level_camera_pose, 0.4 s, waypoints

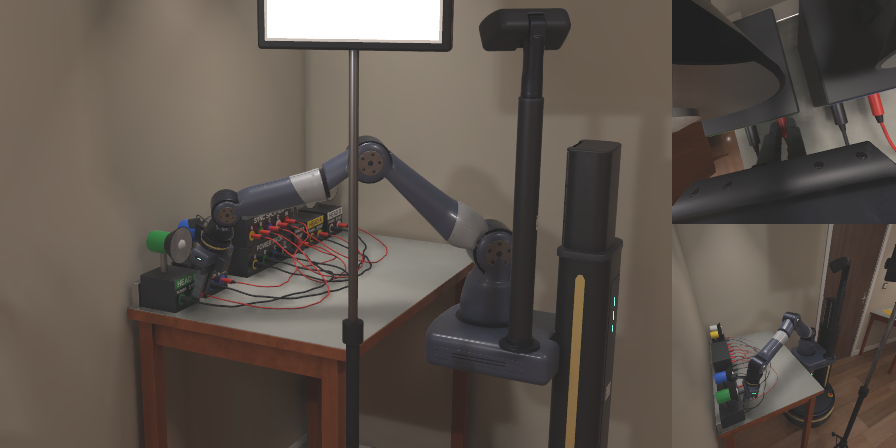R -319 725 2218, -32 93 16, 45 0 89, 11. Base. Camera 1563, 0 25 97, 100 0 0
R420681804468593516545500589011 B500500500

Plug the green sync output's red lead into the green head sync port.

R421681804466592517545500589000 B501500499
